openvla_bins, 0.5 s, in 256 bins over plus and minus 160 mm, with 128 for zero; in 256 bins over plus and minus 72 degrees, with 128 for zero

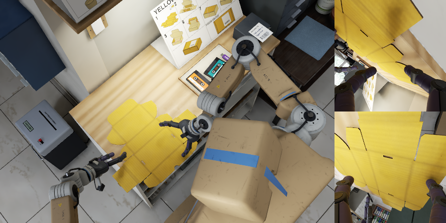R 24 110 1374, -51 35 79, 59 81 2, 126, tips 0 -75 146, 0 74 147. L -195 169 1362, 55 -33 77, -79 10 60, 50, tips 0 33 146, 0 -33 147. Base. Camera 1347, -6 -41 -91

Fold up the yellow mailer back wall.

128 134 142 128 128 129 255 128 128 128 128 128 128 139 120 142 132 132 124 101 128 128 128 128 128 128 128 128 128
